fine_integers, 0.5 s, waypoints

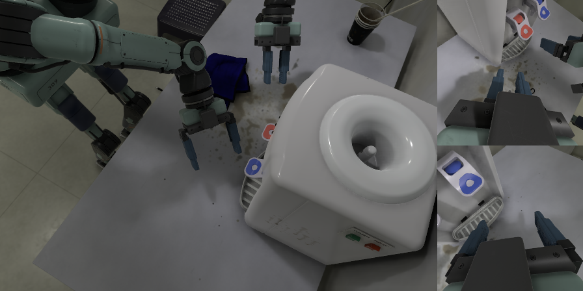R 533 -97 116, 62 -45 -64, -58 -81 0, 94. L 561 123 175, 42 -60 -68, -82 -57 0, 26. Camera 637 -353 794, -15 38 -91, 86 50 7
53314,-9704,11565,25071,-8039,11704,9400,56087,12326,17491,22893,-11962,9960,2637

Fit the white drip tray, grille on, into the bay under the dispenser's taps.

done
